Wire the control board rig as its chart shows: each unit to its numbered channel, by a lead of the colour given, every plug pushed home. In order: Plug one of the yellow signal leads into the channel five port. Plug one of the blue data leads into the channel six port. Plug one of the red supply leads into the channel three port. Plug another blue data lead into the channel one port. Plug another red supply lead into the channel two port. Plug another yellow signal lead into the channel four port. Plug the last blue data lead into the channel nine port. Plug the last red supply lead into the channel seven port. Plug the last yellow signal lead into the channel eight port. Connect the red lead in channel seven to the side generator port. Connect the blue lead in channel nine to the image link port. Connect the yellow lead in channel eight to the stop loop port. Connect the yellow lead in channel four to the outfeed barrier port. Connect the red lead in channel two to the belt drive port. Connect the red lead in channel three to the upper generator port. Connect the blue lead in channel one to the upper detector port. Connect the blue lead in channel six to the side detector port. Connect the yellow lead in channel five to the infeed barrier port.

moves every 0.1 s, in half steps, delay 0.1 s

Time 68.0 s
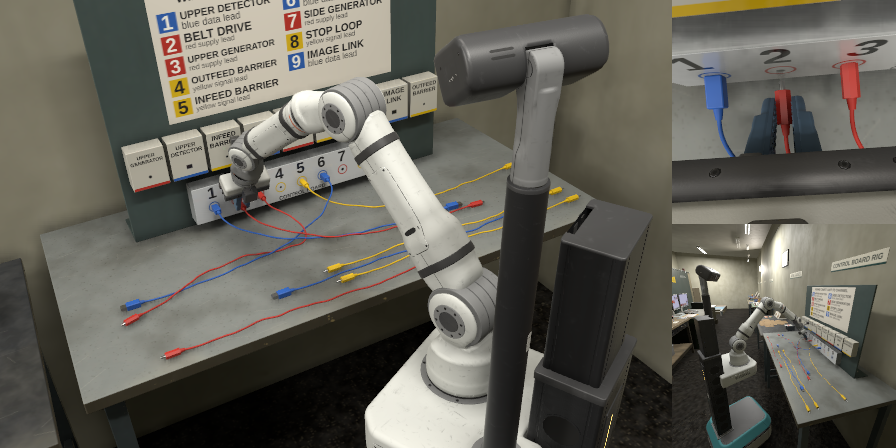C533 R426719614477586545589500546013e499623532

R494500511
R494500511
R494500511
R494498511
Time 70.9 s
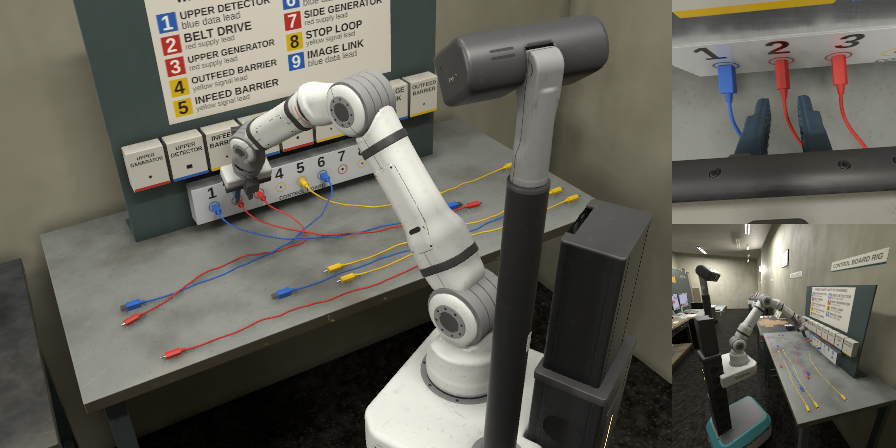C533 R429711608475586545588500548024e504617526

R543490447500466500500
R547494454498462499500
R551496460498462499500
R554498463500462500500
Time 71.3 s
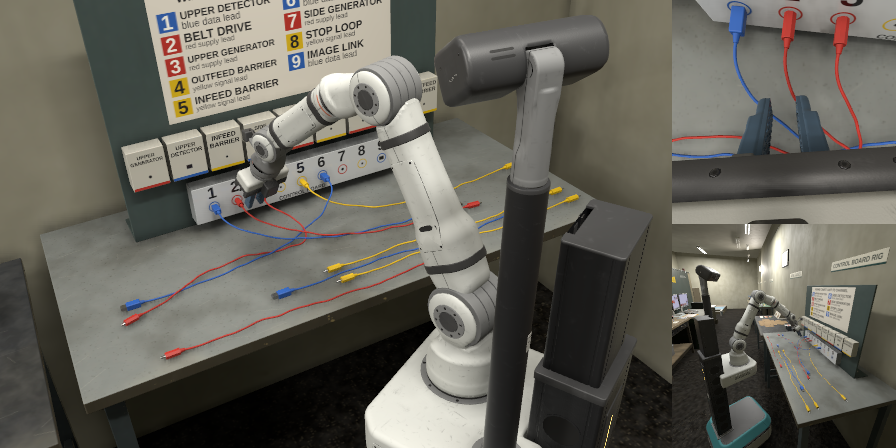C533 R438708597466586538575500566021e514609518

R558502467500460500500
R559502469500460500500
R560502472498460499500
R560504472500460500500
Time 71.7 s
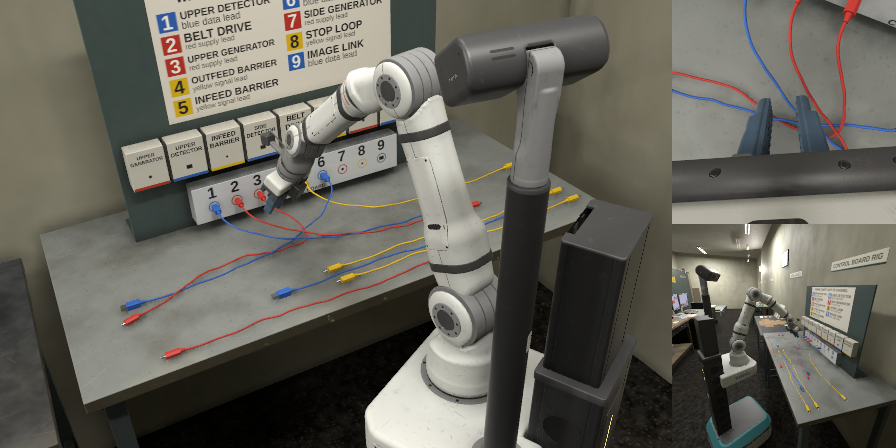C533 R450708590457586528554500584021e523605514

R559506473501460498500
R561504474501462498500
R561504474500462500500
R562504472500460500500
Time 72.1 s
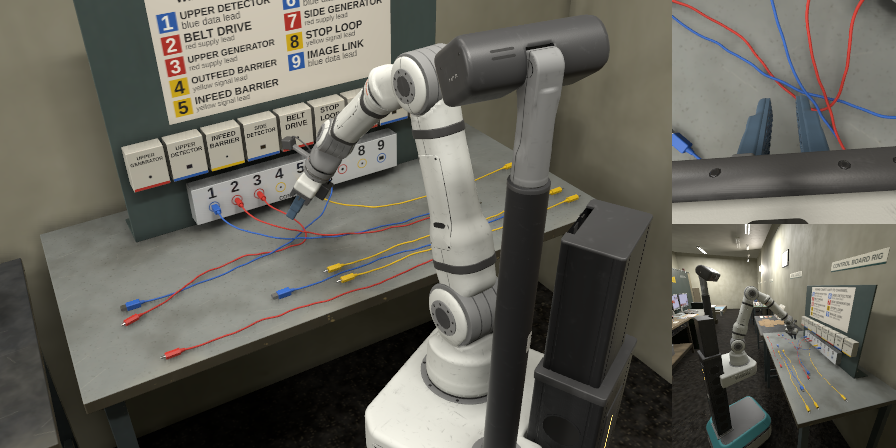C533 R462709584452586515529500596021e530603512

R562506472500460500500
R561510470501462498500
R561514470501462498500
R559516467499462497500
